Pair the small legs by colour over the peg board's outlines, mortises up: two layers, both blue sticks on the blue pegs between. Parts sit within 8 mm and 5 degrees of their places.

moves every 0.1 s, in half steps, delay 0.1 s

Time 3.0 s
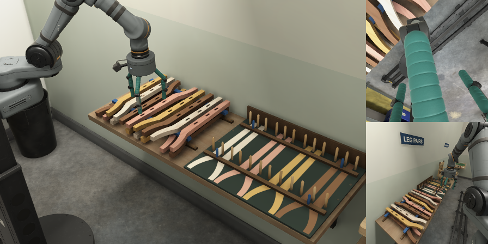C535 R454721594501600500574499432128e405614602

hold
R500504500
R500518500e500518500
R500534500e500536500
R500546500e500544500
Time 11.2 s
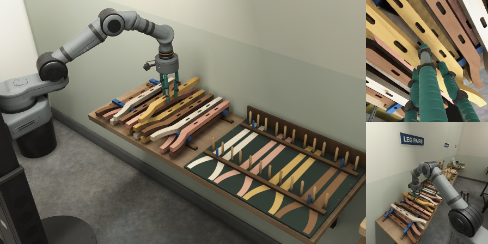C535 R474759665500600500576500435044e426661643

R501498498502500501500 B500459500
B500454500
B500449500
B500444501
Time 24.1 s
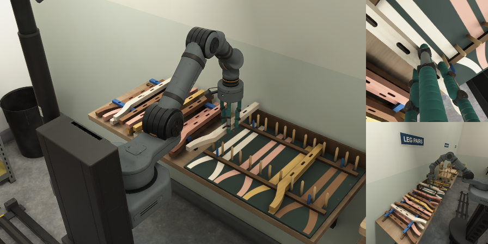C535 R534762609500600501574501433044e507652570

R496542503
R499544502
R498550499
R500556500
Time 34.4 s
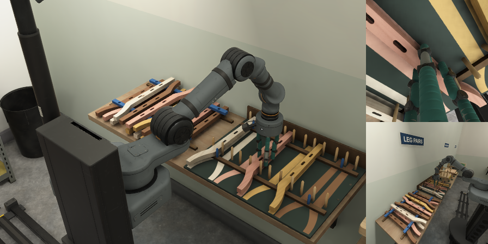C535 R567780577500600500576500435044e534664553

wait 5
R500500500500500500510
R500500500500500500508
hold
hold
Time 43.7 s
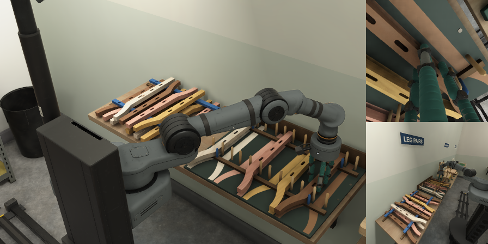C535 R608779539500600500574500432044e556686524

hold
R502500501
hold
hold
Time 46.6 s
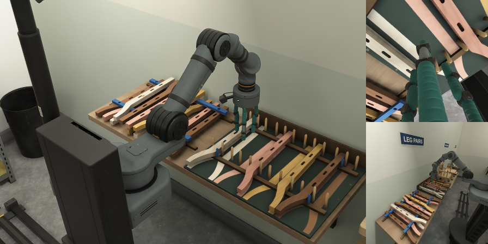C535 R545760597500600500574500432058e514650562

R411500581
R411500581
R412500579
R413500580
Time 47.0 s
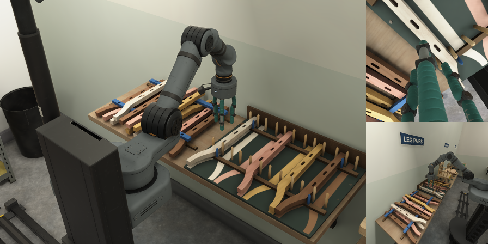C535 R523760617500600500574500432058e498653577

R412502582
R413502580
R415500577
R433500561
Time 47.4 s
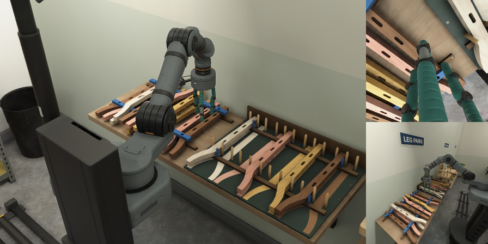C535 R504760635499600500574500432058e486659587

R454502543
R476500523
hold
hold
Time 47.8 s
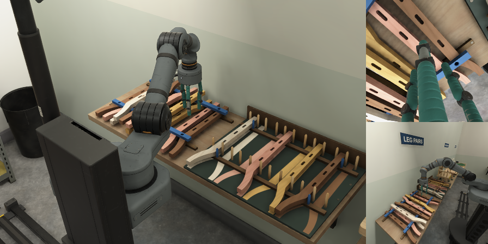C535 R495760643500600500574500432058e481663591

hold
hold
B500507500
B500522500
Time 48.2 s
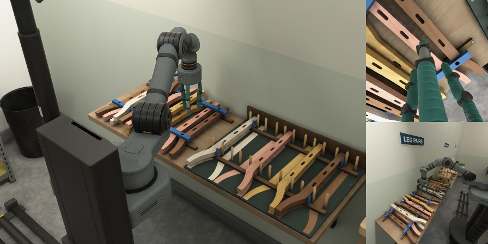C535 R495760643499600500574501432058e481663591

B500537500
B500547500
B500548500
B500540500
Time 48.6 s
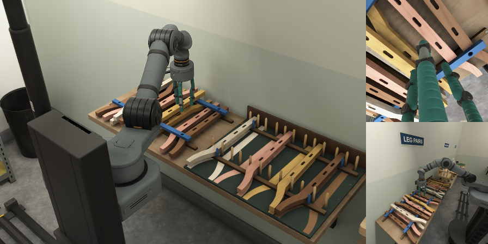C535 R482760654499600500574501432058e467663604

B500524500
hold
hold
hold
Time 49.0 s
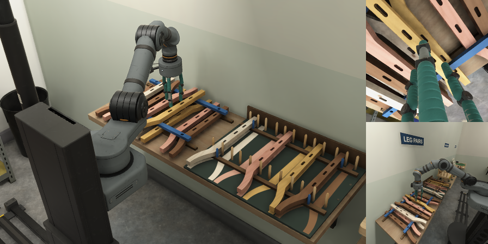C535 R476760661500600500574500432058e463663608

hold
hold
hold
hold
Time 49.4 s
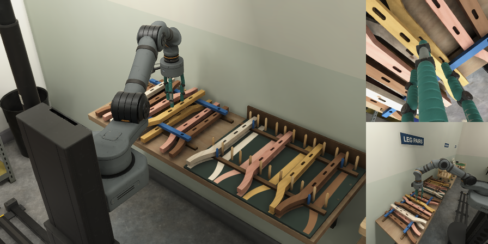C535 R476760660499600500574501432058e463663608

R501520498
R501542498
R500550500
R502546501
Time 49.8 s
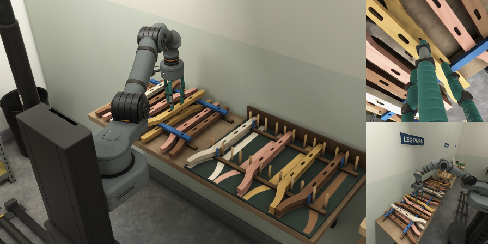C535 R476766660499600500574501432058e464666609

R500536500
R500528500
R500516500
hold
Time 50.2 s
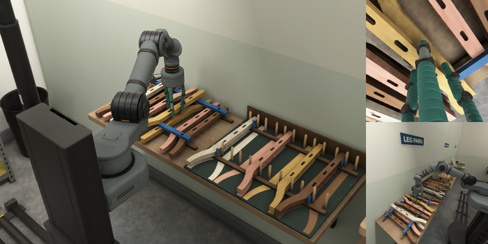C535 R476773660499600500574501432058e464670611

hold
R500500500500500500474
R500500500
hold
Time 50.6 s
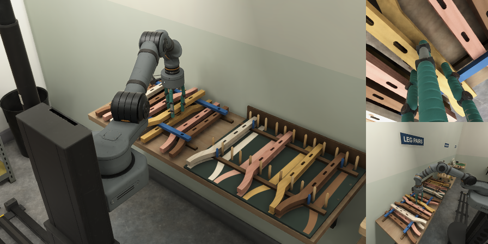C535 R476773660499600500574501432055e464670611

hold
hold
hold
hold
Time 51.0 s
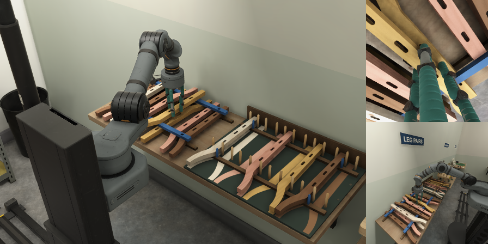C535 R476773660499600500574501432044e464670611

hold
hold
hold
R500478500499500497500
R505456496
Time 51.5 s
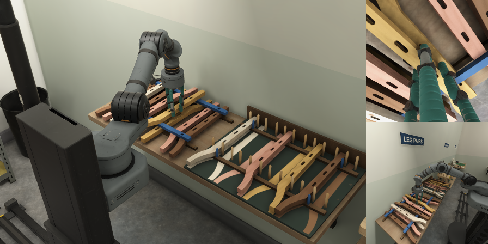C535 R476773660499600500574500432044e464669610

R519436481
R542430461
R566448440
R582476424
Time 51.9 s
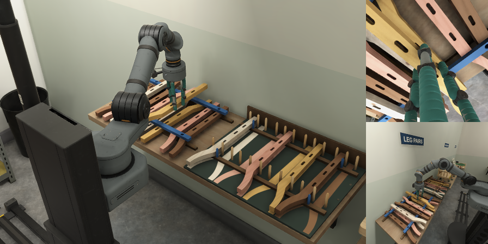C535 R483760654501600501574500433044e468657603

R590492417
R590496417
R589498416
R589498416
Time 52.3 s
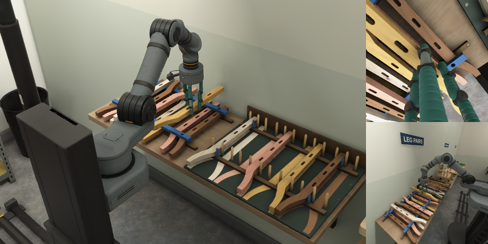C535 R502758636501600500574500433044e481651591

R589498419
R589498419
R589498416
R589498416
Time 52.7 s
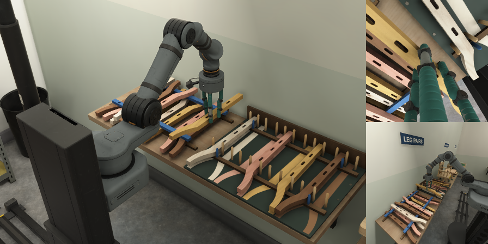C535 R522758618501600500574500432044e494649580

R589498419
R589500419
R589500419
R590498417500502500500
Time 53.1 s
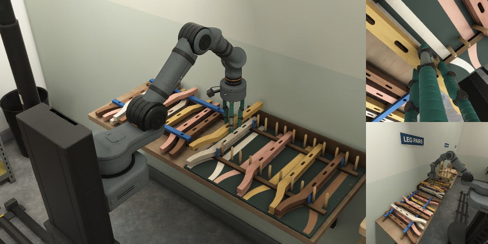C535 R541758600500600500574499433044e506650568

R590498417
R589498419
R589498419
R588498418
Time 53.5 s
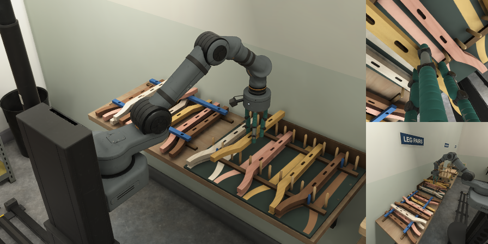C535 R561758582500600500573500432044e518655556

R587502420
R581506426501500498500
R563510443
R541514463
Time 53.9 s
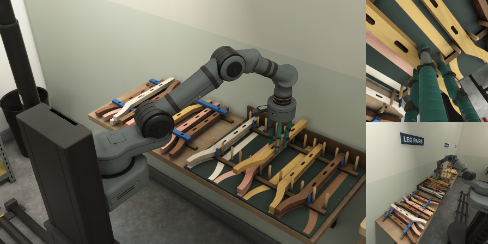C535 R579759565500600500573500432044e529664545

R519508485
R505502498
hold
hold
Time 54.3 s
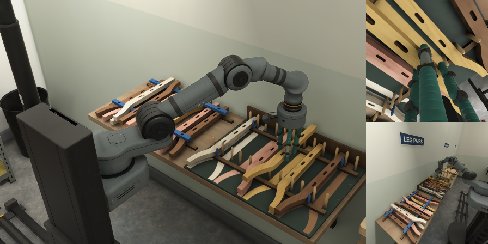C535 R583761562501600500573499432044e530666544

R501516503502500501500
R500534504501498503500
R501544503
R502544501
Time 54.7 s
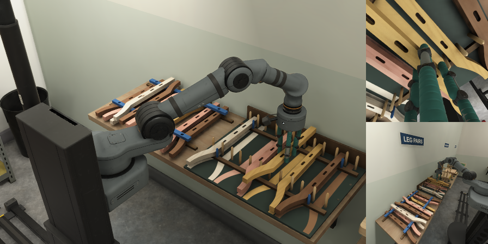C535 R583766562499600500574500433044e532671545

R500552500
R498558499
R500548500
R500530500
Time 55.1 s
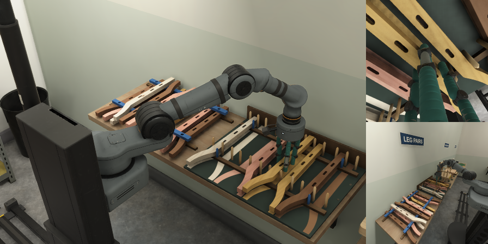C535 R583778562499600500574500433044e534678545

R500514500
hold
hold
R500500500
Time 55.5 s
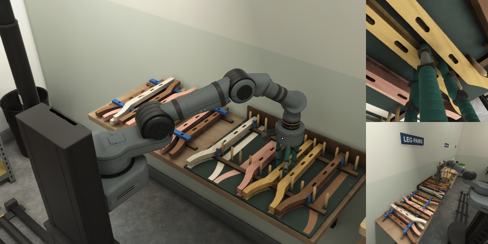C535 R583780562500600500574500433044e534679546

hold
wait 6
R500500500500500500510
R500500500500500500508
hold
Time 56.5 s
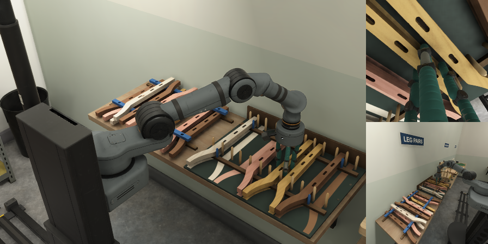C535 R583780562499600500574500433046e534679546

hold
R500494500
R500476500
R496452503
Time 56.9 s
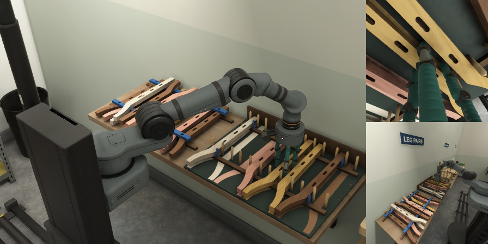C535 R583780562500600500574500433052e534678546

R483424514
R465408531
R440426556500502500500
R416458575
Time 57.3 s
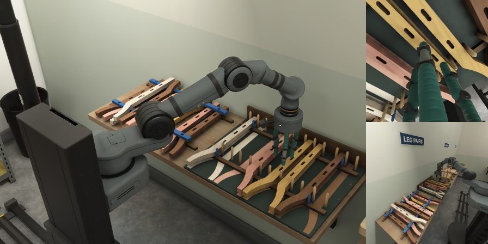C535 R578762567500600500574500433052e526662549

R405484587
R403496586
R404502585
R404502585
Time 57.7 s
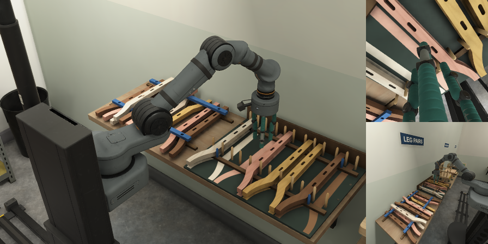C535 R558759585500600500573500432052e514653561

R403502586499502502500
R405502587
R405502587
R406500586
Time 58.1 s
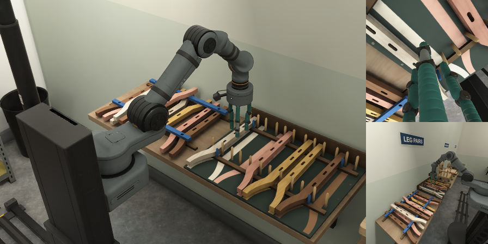C535 R537760604500600500573500431052e501650575

R404500585
R404502585
R405502587500502500500
R408502587
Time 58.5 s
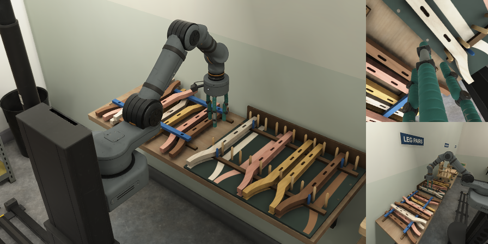C535 R516760623500600500572500431052e487651587

R407502584
R412502578
R433500561
R455500542
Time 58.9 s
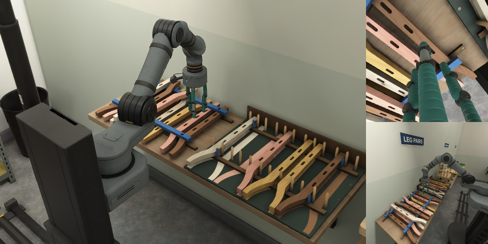C535 R496760641500600500572500431052e475654597

R481500519
R495500504502500501500
hold
hold
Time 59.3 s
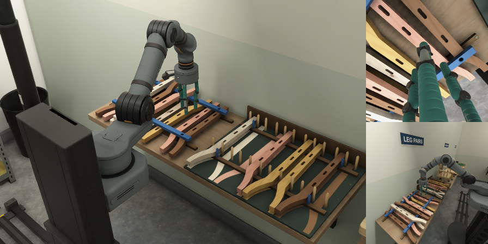C535 R492760645500600500572500430052e473655599

B500501500
B500510500
B500524500
B500539500
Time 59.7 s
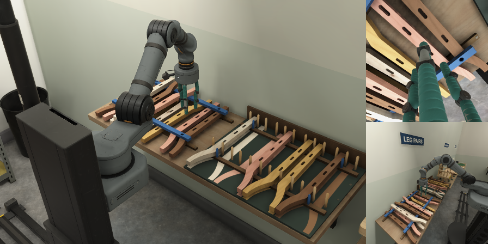C535 R491760646499600501572501430052e471655601

B500550500
B500556500
B500556500
B500550500
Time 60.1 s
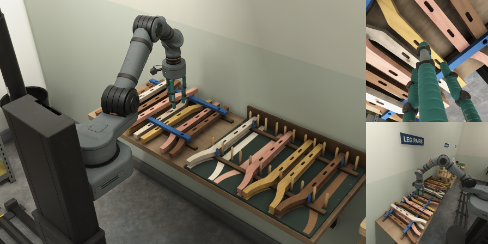C535 R474760661500600500572501431052e453655617

B500541500
B500527500
B500512500
hold
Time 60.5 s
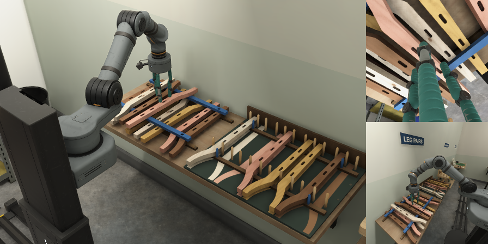C535 R462760673500600500572500431052e443655626

hold
hold
hold
hold
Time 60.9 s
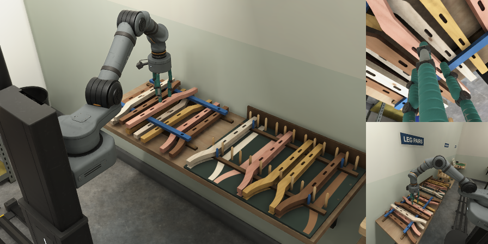C535 R463760672500600500572501430052e444655626

hold
hold
R500520500
R499540497
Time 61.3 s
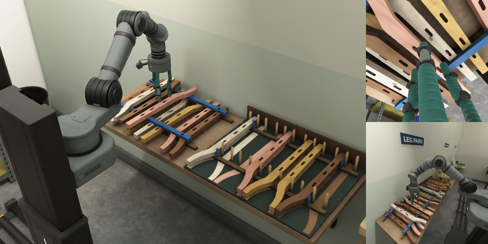C535 R463761672500600501572501431052e444656626

R501548498
R500542500
R500534500
R500528500
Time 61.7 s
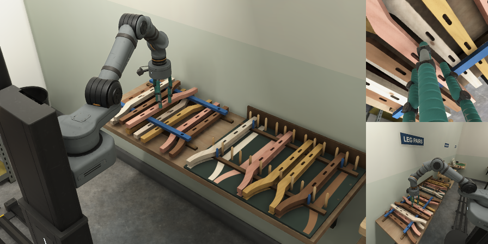C535 R463770672500600500572500430052e445661629

R500516500
hold
hold
R498500499500500500480
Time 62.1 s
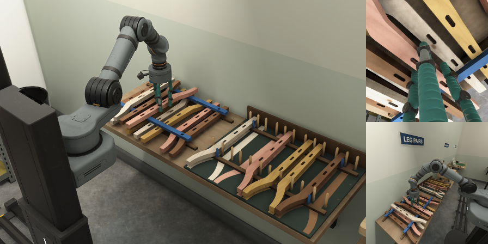C535 R463773672500600500572500431052e446662630

hold
R500500500
hold
hold
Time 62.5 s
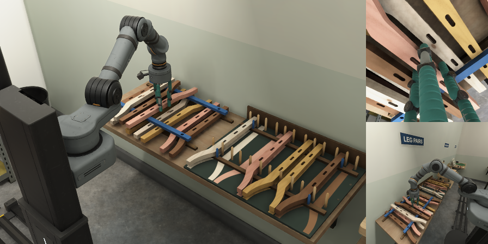C535 R463773672500600500572500431045e446662630

hold
hold
hold
R500478500
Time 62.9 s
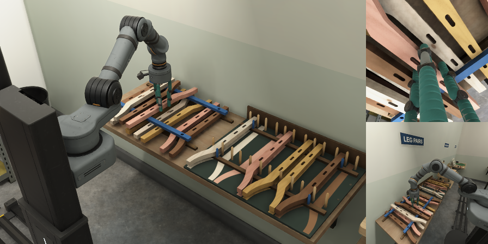C535 R463773672500600500572500431044e446662630

R504454497498504499500
R522434480498522499500
R543430462500542500500
R566450440500562500500
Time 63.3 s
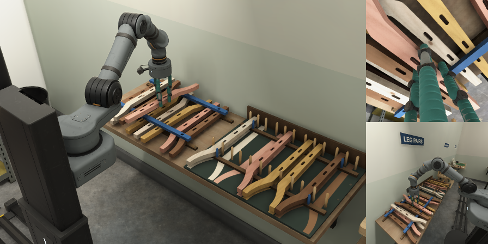C535 R466763669500600500563500423044e447654624

R578478426500576500500
R585494423500582500500
R585498423498582499500
R585500423498582499500
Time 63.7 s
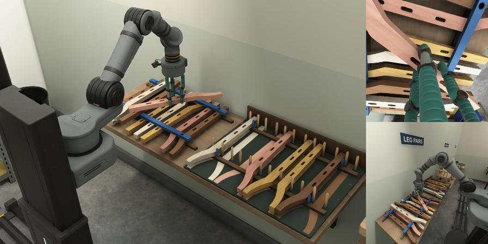C535 R483758653500600500511501401044e457649613

R583500422498582499500
R583498422500582500500
R585498423500582500500
R585498423498582499500
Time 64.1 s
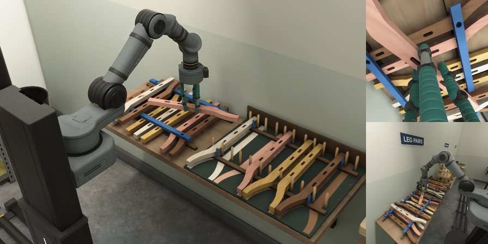C535 R501758636499600500450500414044e468649603

R586500421498582499500
R585498423499580497500
R585498423499580497500
R585498423498582499500
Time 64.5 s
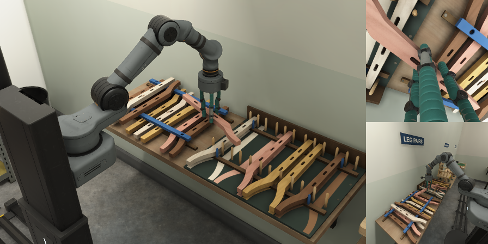C535 R520758619500600500408500460044e479653593

R587500424500582500500
R587500424499582497500
R585500423499582497500
R582500424499580497500
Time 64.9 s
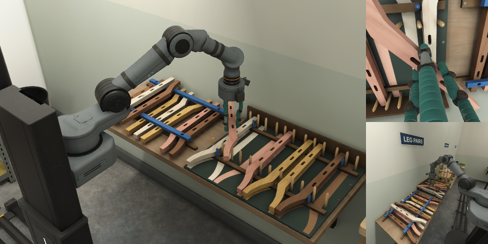C535 R539758602499600500402500522044e491661583

R579504429501574498500
R561510446501558498500
R540514465499538497500
R519508485499518497500
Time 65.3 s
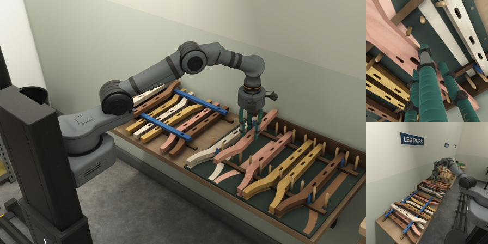C535 R554760588499600500425499567044e500670574

R505502498
hold
hold
R499514502499498502500
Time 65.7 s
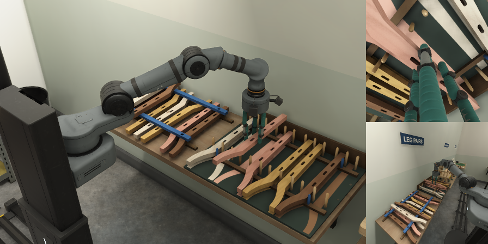C535 R555761587500600500429500570044e500671574

R500532504
R501542503500498500500
R500544500
R498552499
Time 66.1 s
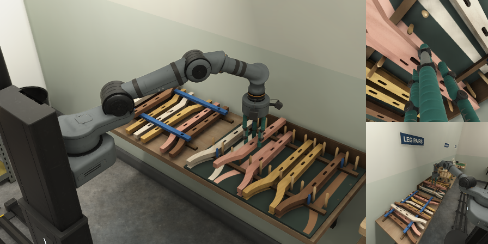C535 R555768588499600500428500569044e502677575

R500558500
R502548501
R502532501
R500514500
